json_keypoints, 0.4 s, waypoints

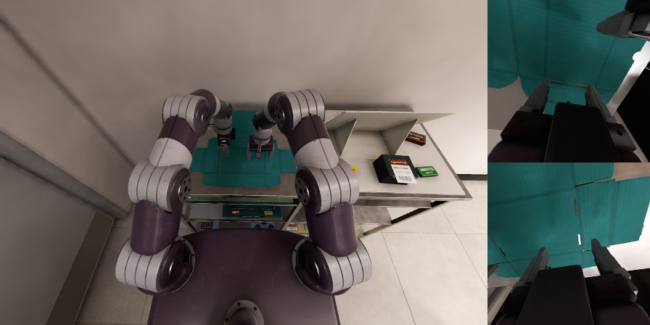R 504 -71 70, 0 0 -100, 0 -100 0, 85. L 544 81 85, 0 1 -100, -100 2 0, 70. Base. Head 0 57. Camera 12 0 781, 54 0 -84, 0 -100 0
{"right": {"points": [504.4, -70.2, 190.5, 504.0, -18.0, 70.3, 504.1, -123.0, 70.6]}, "left": {"points": [544.1, 80.3, 205.0, 499.0, 81.8, 85.1, 588.7, 80.0, 84.8]}, "base": [0.0, 0.0, 0.000], "head": [0.000, 0.994]}

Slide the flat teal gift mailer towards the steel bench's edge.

{"right": {"points": [571.4, -68.7, 142.9, 571.6, -16.6, 22.7, 570.3, -121.6, 23.1]}, "left": {"points": [566.1, 79.3, 146.7, 520.7, 80.7, 26.8, 610.4, 79.1, 26.5]}}
